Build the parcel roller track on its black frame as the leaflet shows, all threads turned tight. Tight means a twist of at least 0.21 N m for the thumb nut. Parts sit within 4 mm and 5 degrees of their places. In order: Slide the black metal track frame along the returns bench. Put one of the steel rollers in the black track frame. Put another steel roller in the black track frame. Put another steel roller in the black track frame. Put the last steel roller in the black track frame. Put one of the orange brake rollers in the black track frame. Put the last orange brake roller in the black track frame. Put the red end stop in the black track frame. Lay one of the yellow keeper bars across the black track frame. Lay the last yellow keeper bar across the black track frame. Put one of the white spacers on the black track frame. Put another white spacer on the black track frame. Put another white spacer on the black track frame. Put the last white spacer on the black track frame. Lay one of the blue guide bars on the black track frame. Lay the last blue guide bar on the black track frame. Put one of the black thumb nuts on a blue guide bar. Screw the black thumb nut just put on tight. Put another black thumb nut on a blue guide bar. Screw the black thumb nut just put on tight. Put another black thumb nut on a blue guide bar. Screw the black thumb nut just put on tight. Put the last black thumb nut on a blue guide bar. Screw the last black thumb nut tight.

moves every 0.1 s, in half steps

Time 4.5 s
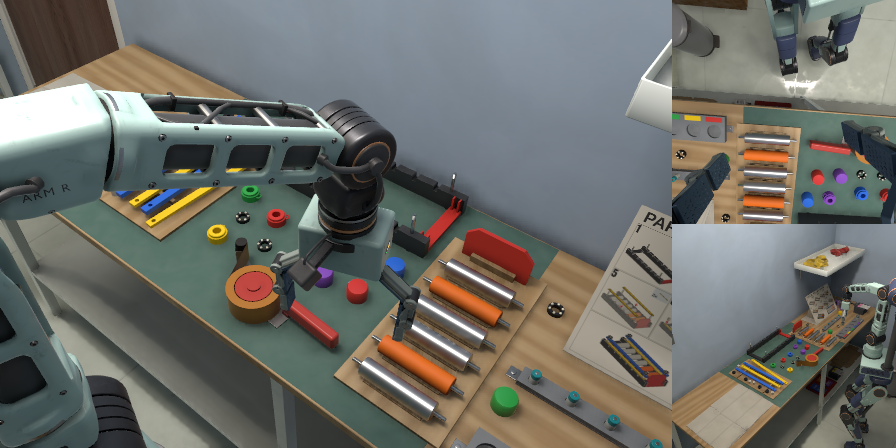C545 R500658365499600500406499534138e429562320

hold
B502502496
B506508485
B512515471
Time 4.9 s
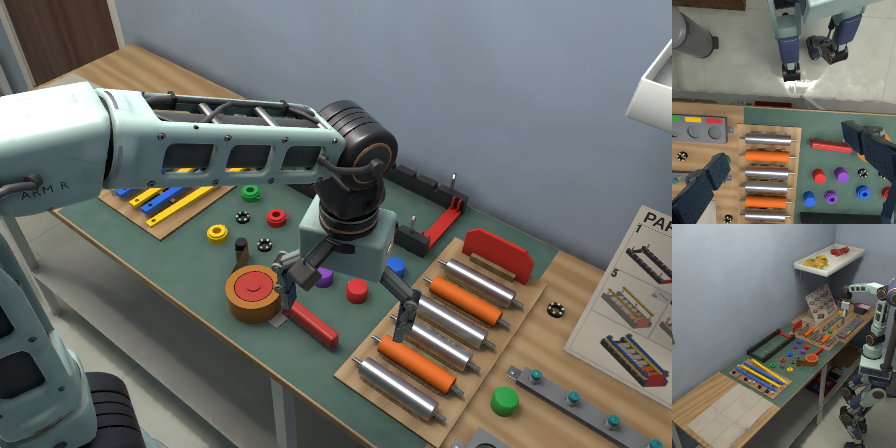C545 R500658365499600500407499536138e428562322

B518522458
B523527449
B526530443
B527530442
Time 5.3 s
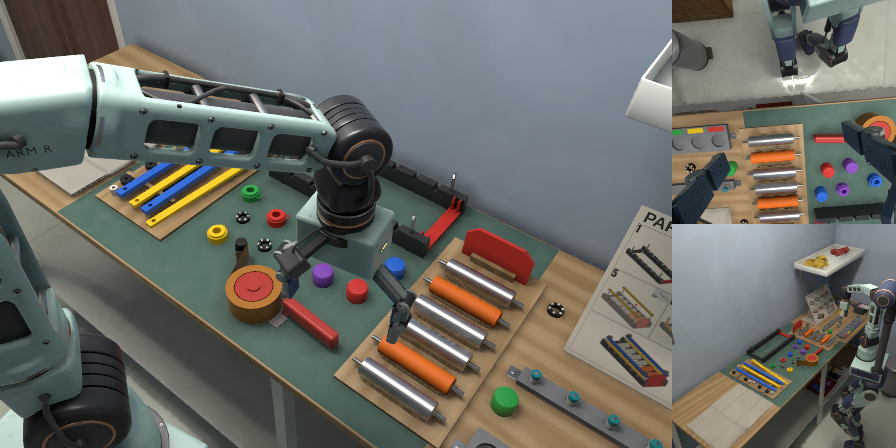C545 R500658367499600501414499551138e422562334

B525529444
B522526449
B518521459
B513515472
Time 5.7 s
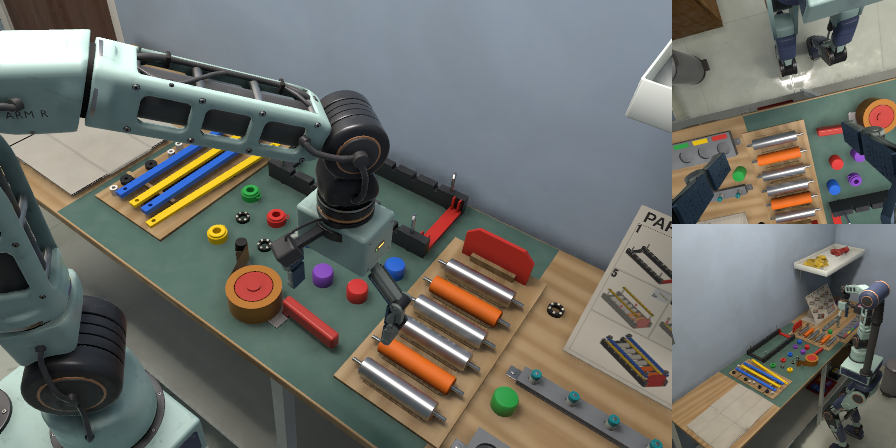C545 R500658369499600501422499562138e418562349

B506507487
hold
hold
hold
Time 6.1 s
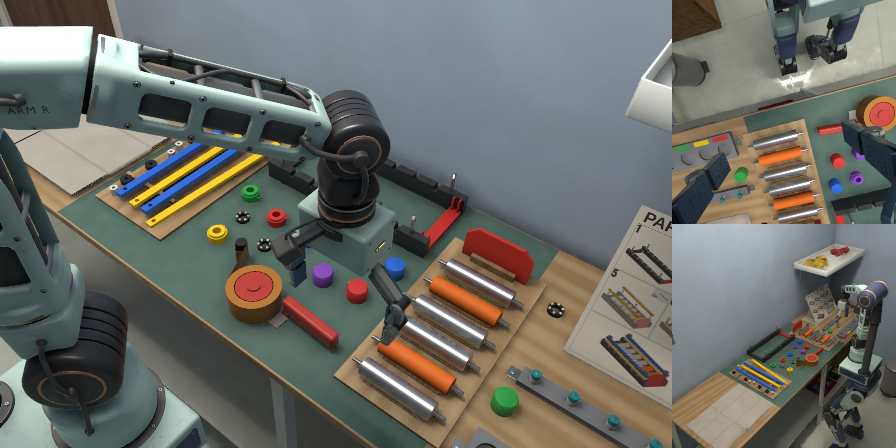C545 R500658369499600501423499563138e418562351

hold
hold
R496500512500504500500
R491500530500510500460
R486500556500518500460
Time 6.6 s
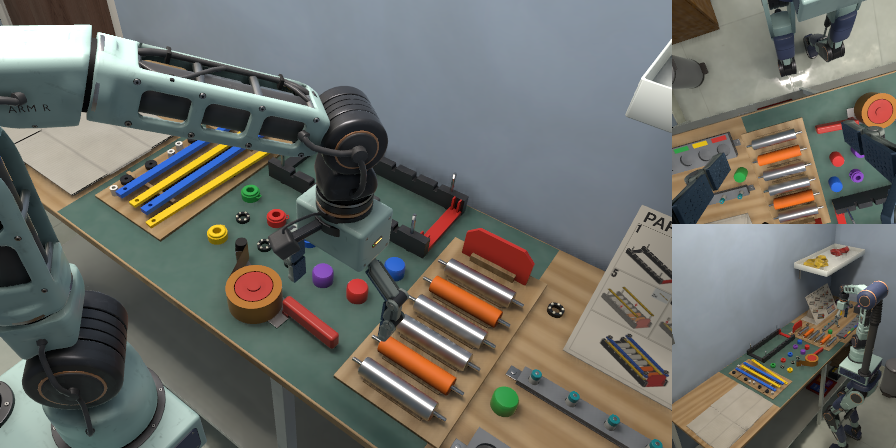C545 R499658372499600500425499566137e418562351

R480500579500524500460
R477500595500530500460
R475502603500532500460
R481504603502534500460
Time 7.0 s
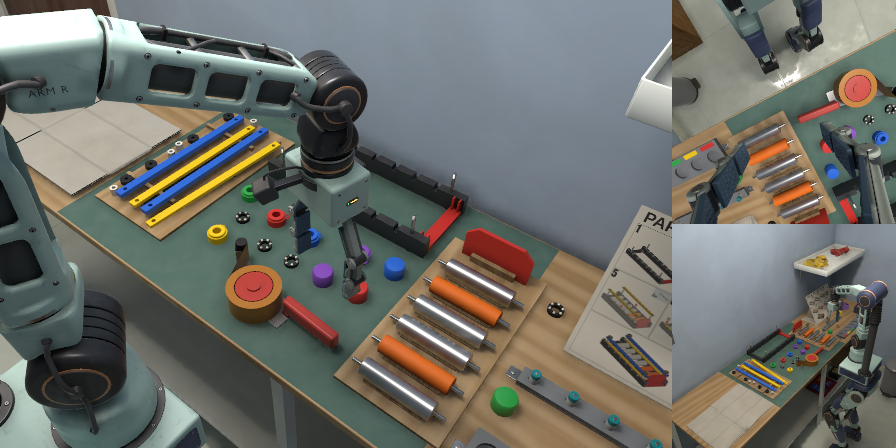C545 R495658391499600499440500580089e420562353

R489508604502534500460
R497514606502534500461
R505518608502534500500
R509520606502534500500
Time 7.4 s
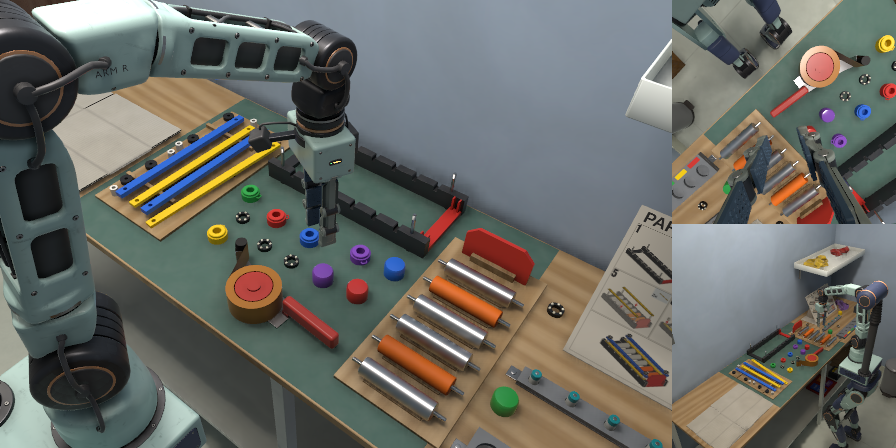C545 R494661414499600499463500593035e432563358

R511522606502534500500
R513522606504534498500
R513522606504534498500
R513528602502534498500
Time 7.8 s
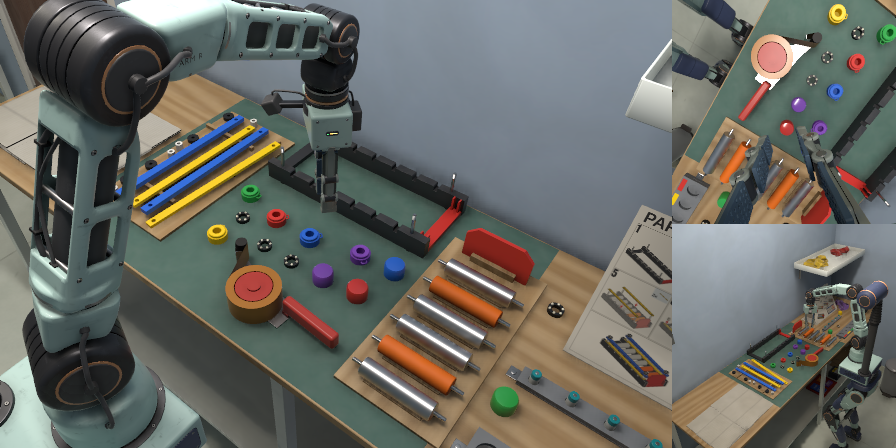C545 R496665437499600500488500599036e447568370

R515538598502534498500
R517548592502534500500
R517556586502534500500
R519564583502534498500
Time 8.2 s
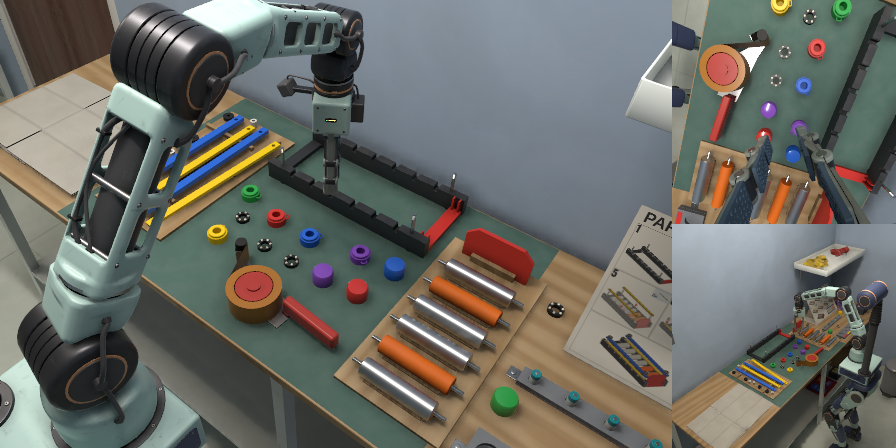C545 R499675457499600499513501599036e458577385

R519566583504534498500
R518566581504534498500
R520568579502534498500
R519568583502534498500
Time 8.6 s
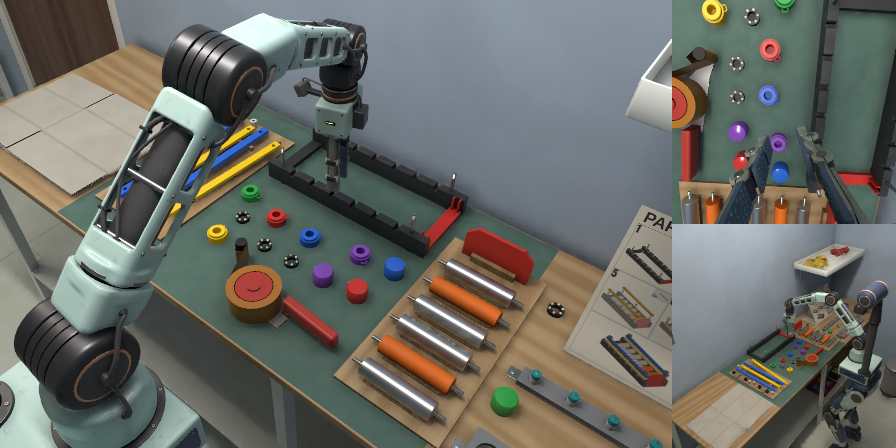C545 R503690476499600499538501592036e465592402

R518566581502534498500
R518562575502532498500
R516558568502528498500
R513542550502520498500
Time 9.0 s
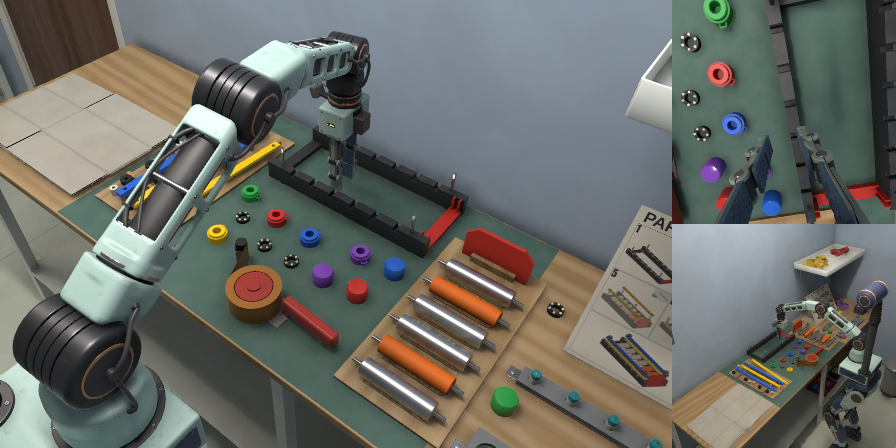C545 R506704492499600499559501581036e467611417

R509526532502514498500
R506510514
hold
hold
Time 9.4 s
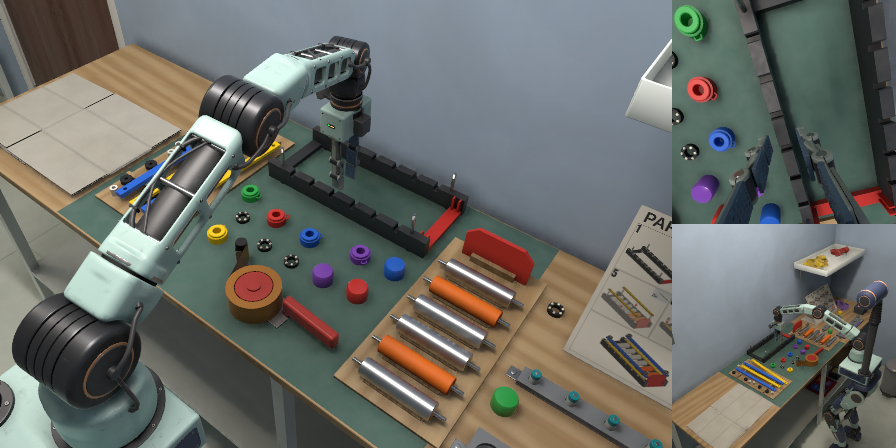C545 R507707496500600500564500577036e467617421

hold
R500506500
R500516498
R500530494500500502500
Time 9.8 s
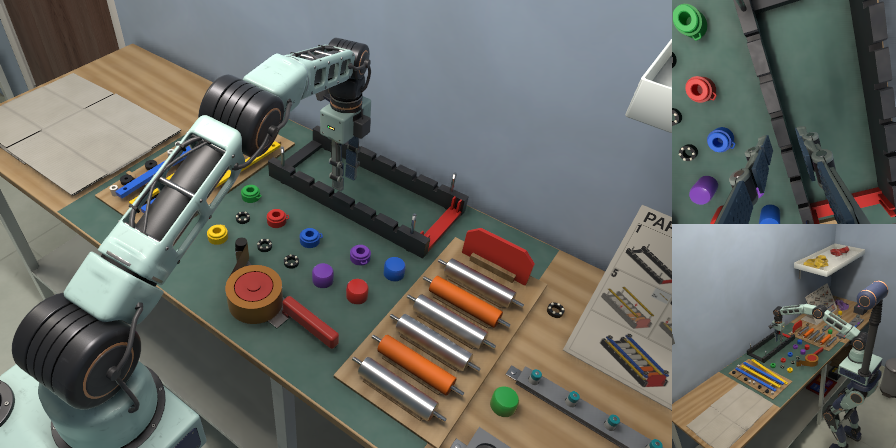C545 R507709496500600500564500577036e467617421

R500538494
R500540494500498502500e514512496
R500536496
R502530498
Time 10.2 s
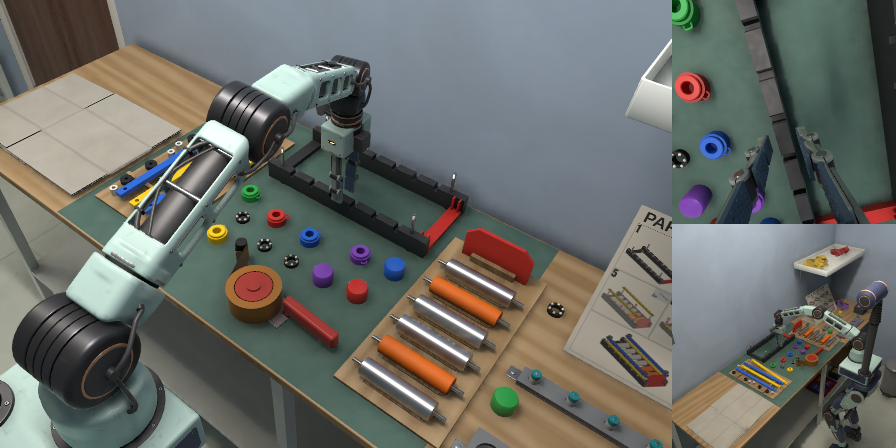C545 R507717495499600500563501578036e469620420

R500524500
R500518500
R500510500
R500504500
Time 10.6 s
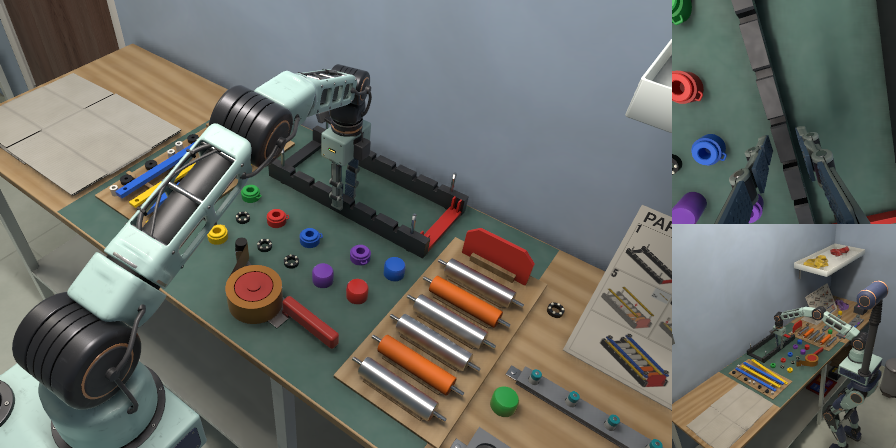C545 R507721495499600500563501578036e470622421

hold
R500500500500500500464
hold
hold
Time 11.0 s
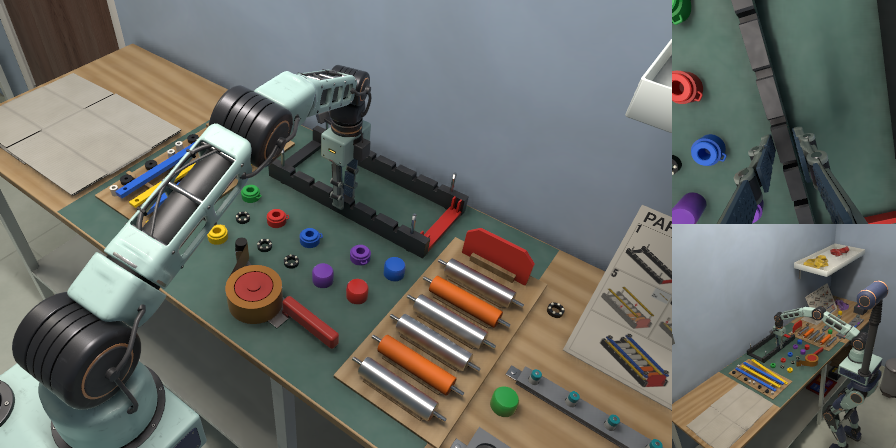C545 R507721495499600500563501578022e470622421

hold
hold
hold
hold
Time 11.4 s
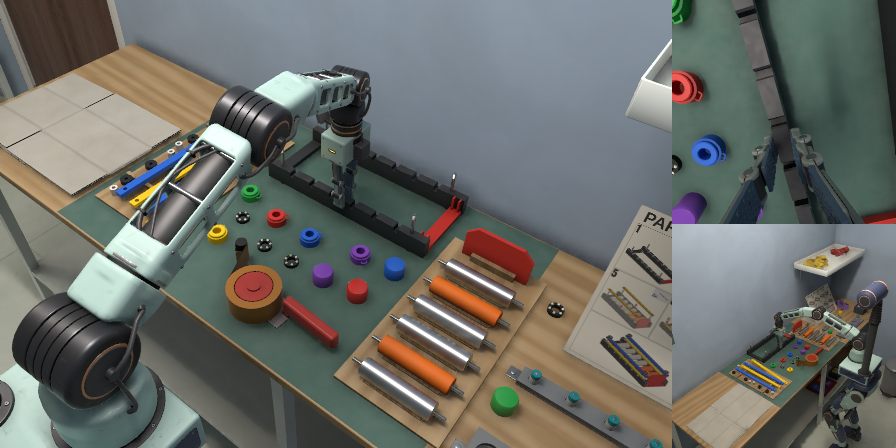C545 R507721494499600500563501578020e470622421

hold
R500500500
R498500496
R494500494
R492500490
R490500488
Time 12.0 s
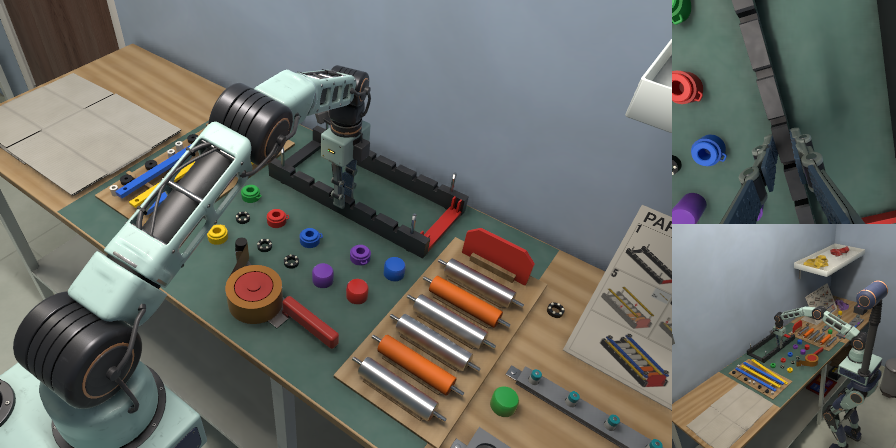C545 R507721494499600500563500578020e470620420

R490500486
hold
R492500488498500502500
hold
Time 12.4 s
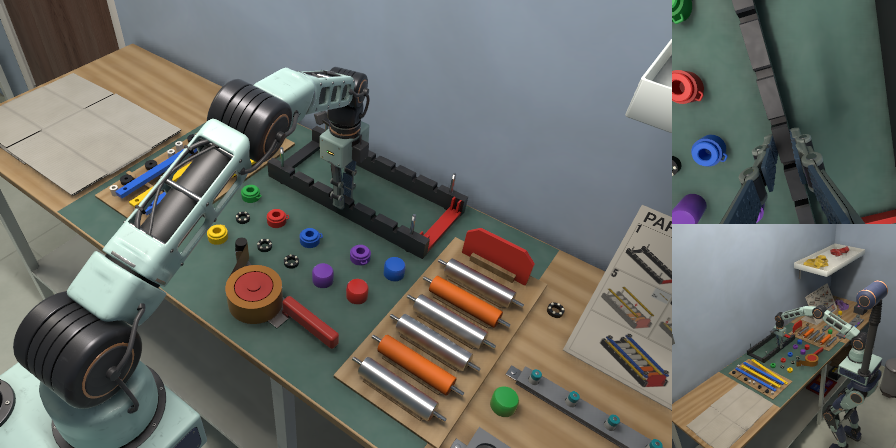C545 R507721494500600501563499578020e469618420

hold
R490500486
R485500482
R481500477
R477500471
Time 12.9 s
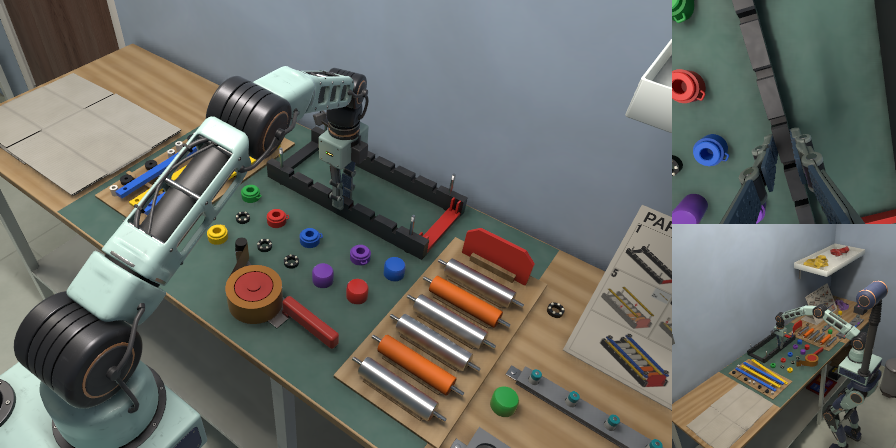C545 R506721493500600502563499578020e469616419

R471500465
R469500463
R471500463
R471498465
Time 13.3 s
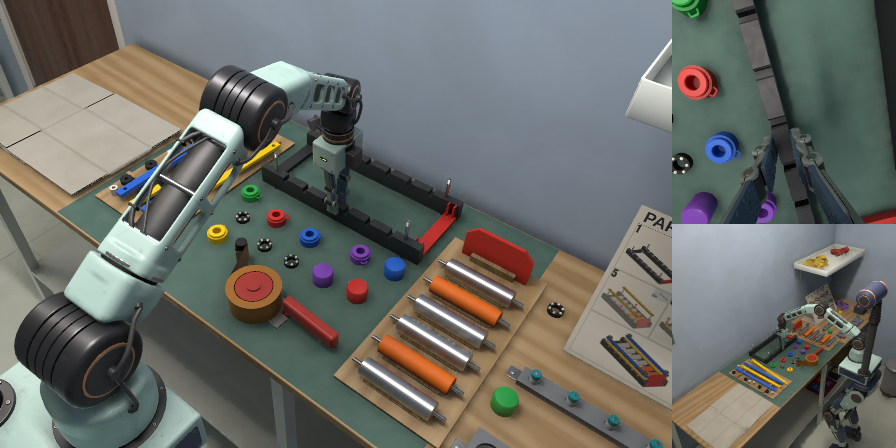C545 R503721489500600502563498578020e468611416

R475498469
R479498475
hold
hold
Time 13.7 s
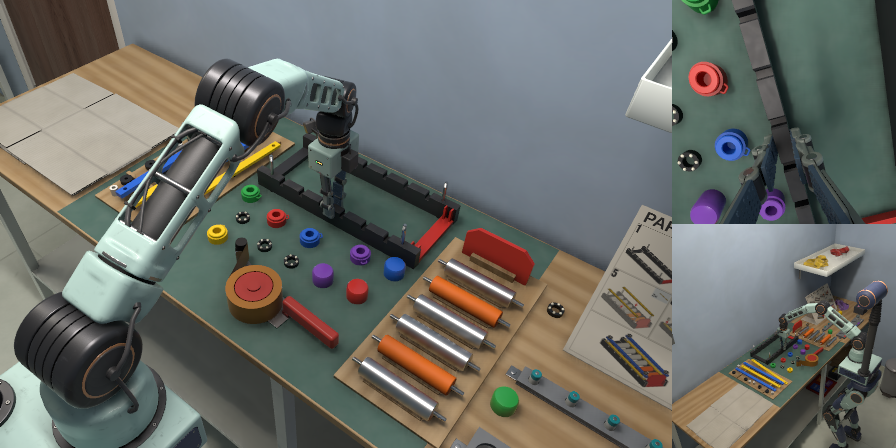C545 R501721486500600502563498578020e467608415

R492498492
R498498498496500502512
R498498500
hold
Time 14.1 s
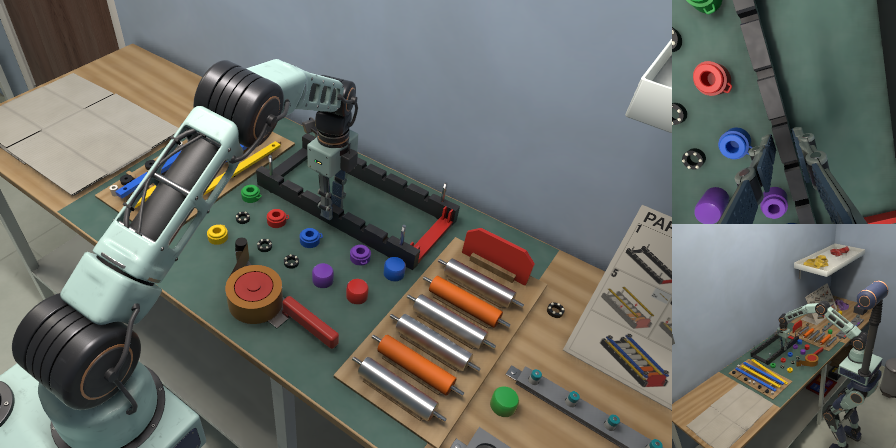C545 R500721486499600500563500578032e467609416

hold
hold
hold
R502492500
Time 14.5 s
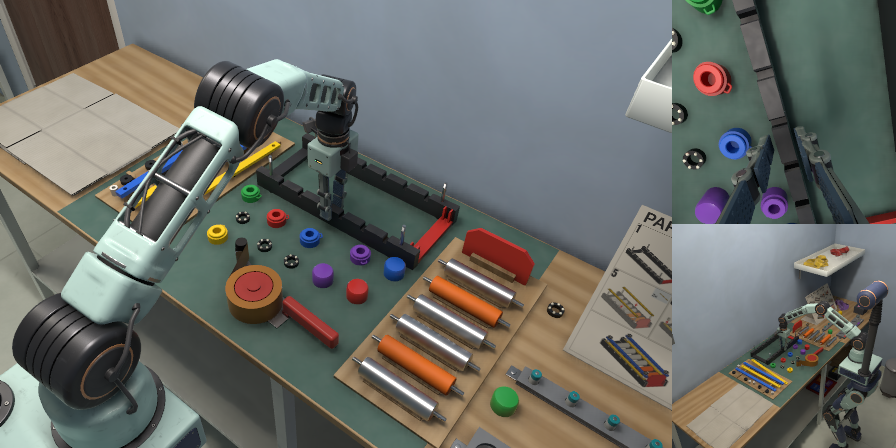C545 R500721486499600500563501578032e467609416

R502480498500500500515
R504466488
R505456472
R510452450
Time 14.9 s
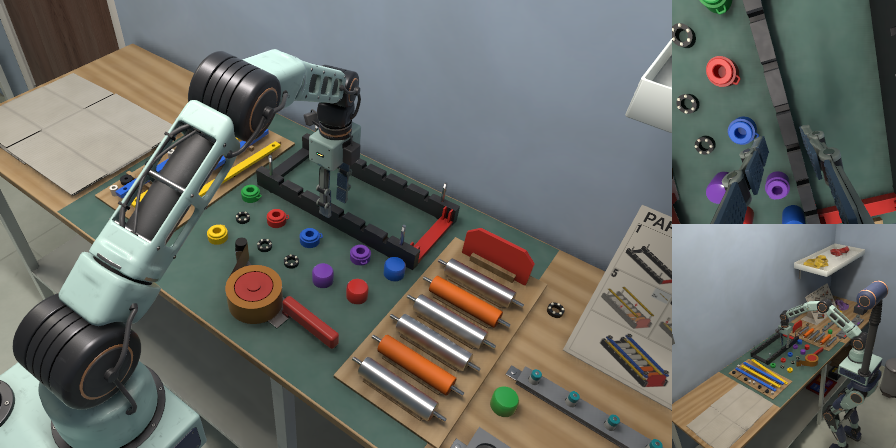C545 R501713482499600500563500578047e467604413

R514454430
R517456413
R517458405
R517466403
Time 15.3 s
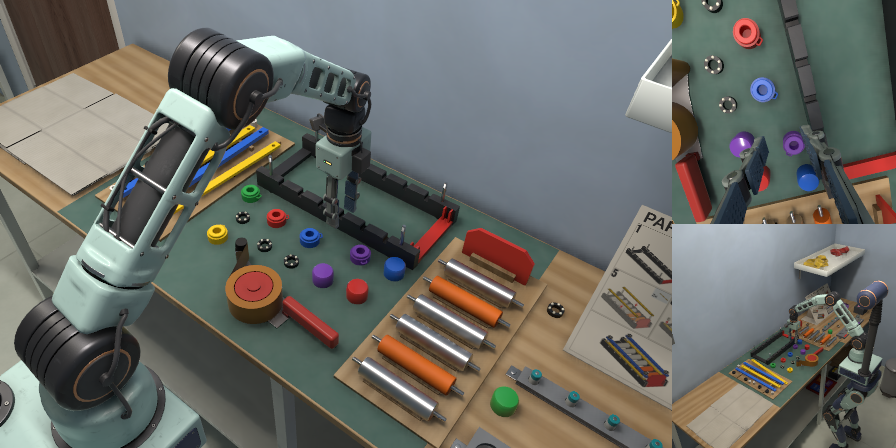C545 R505704463499600501563500578047e466590400

R519474401e498452432
R521482397
R521490395
R519498397
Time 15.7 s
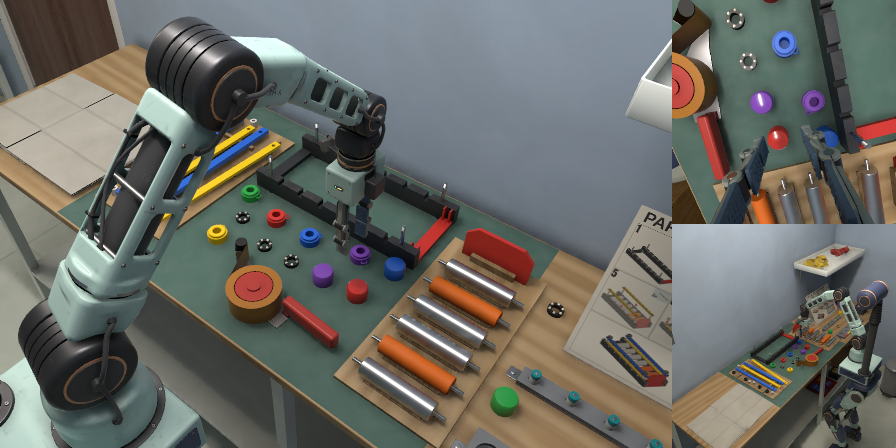C545 R509700441499600501563500578047e464580385

R521500397
R523502395
R521506395
R519512397
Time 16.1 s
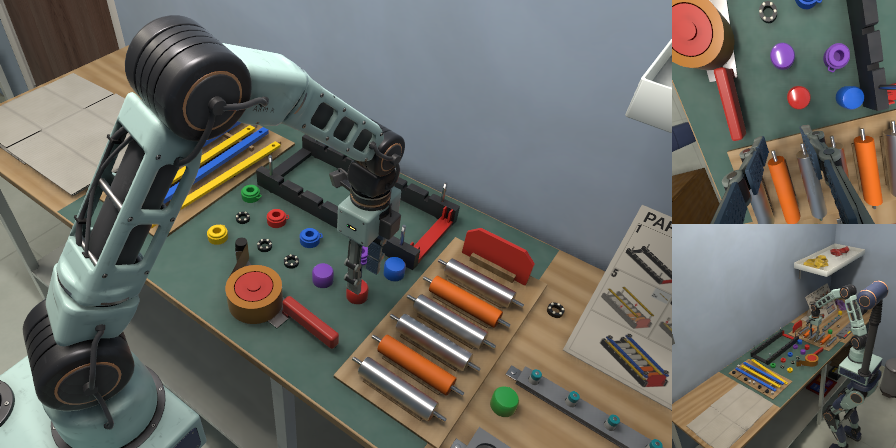C545 R513701418499600501563500578047e462575374

R519520397
R519528399
R519534401
R517534409e519504463
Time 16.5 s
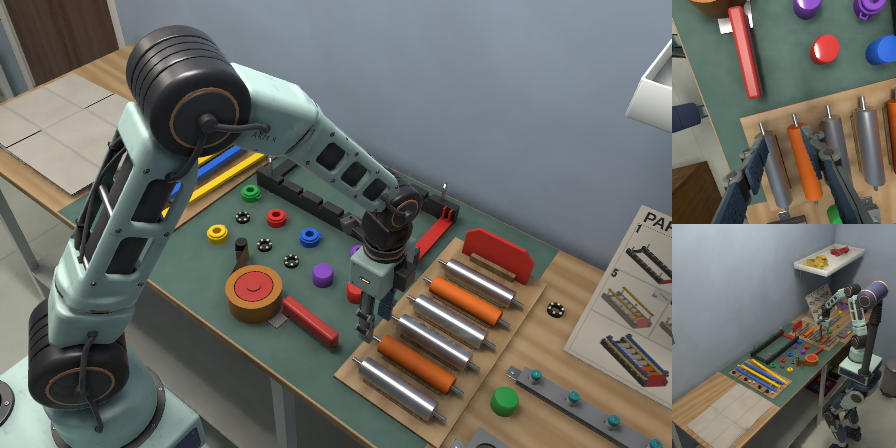C545 R517708397499600501563500578047e464574367

R516530419
R512520440
R507514464
R504506484
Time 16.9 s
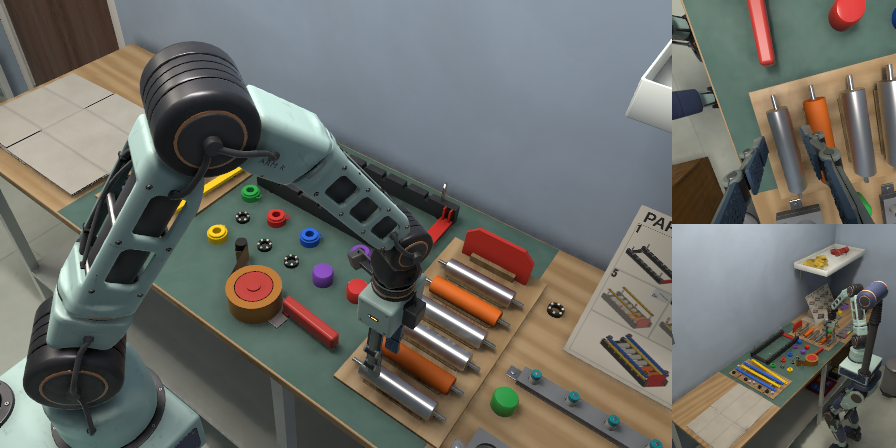C545 R519712385499600501563500578047e467575361

hold
R500500500
R500500500
R500502500
R500510502500502500500
